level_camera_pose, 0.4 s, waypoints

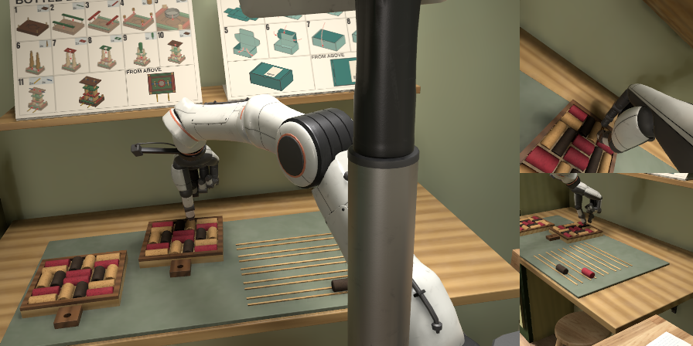R -203 553 1194, 0 100 0, -12 0 99, 0, tips 22 51 177, 23 83 179, 9 62 105, -14 57 94, -30 55 85. Base. Camera 629, -2 36 93, 100 6 0
R449638548500600500488500599000t500500500i500500500m500500500r500500500l500500500 B500500500

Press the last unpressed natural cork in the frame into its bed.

R450634548500600500488500599014t500488500i499510499l501500499
